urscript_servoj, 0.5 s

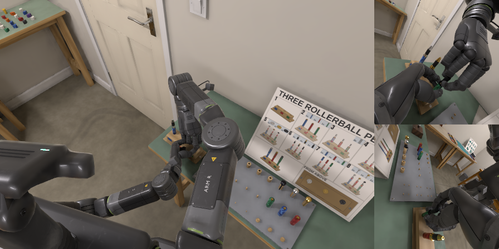R joints 99 4 -109 50 113 -116 -168, 512 -103 102, -1 0 -100, -84 -54 0, 18, tips 15 30 125, 24 63 125, 6 63 126, -10 40 66, -22 39 60. L joints 25 -1 -58 98 -48 -68 141, 512 -101 60, 73 -61 -31, -64 -76 0, 10, tips 15 -33 124, 24 -57 125, 6 -58 126, -10 -43 56, -22 -42 51. Torso joints 244. Base. Camera 17 -259 868, 57 21 -79, 29 -96 -5
servoj([1.7348, 0.0667, -1.8961, 0.8685, 1.9738, -2.0164, -2.9330]) # right
rq_move(207) # right
set_thumb([0.015, 0.030, 0.125]) # right
set_index([0.024, 0.063, 0.125]) # right
set_middle([0.006, 0.063, 0.126]) # right
set_ring([-0.010, 0.040, 0.066]) # right
set_little([-0.022, 0.039, 0.060]) # right
servoj([0.4331, -0.0259, -1.0110, 1.7039, -0.8445, -1.1876, 2.4682]) # left
rq_move(229) # left
set_thumb([0.015, -0.033, 0.124]) # left
set_index([0.024, -0.057, 0.125]) # left
set_middle([0.006, -0.058, 0.126]) # left
set_ring([-0.010, -0.043, 0.056]) # left
set_little([-0.022, -0.042, 0.051]) # left
set_torso([0.244])
set_base([0.000, 0.000, 0.0000])

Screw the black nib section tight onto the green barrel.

servoj([1.7291, 0.0641, -1.8919, 0.8488, 1.9814, -2.0189, -2.9089]) # right
rq_move(234) # right
set_thumb([0.015, 0.036, 0.125]) # right
set_index([0.024, 0.059, 0.125]) # right
set_middle([0.006, 0.058, 0.126]) # right
set_little([-0.022, 0.040, 0.060]) # right
rq_move(255) # left
set_thumb([0.015, -0.043, 0.121]) # left
set_index([0.023, -0.053, 0.124]) # left
set_middle([0.006, -0.049, 0.122]) # left
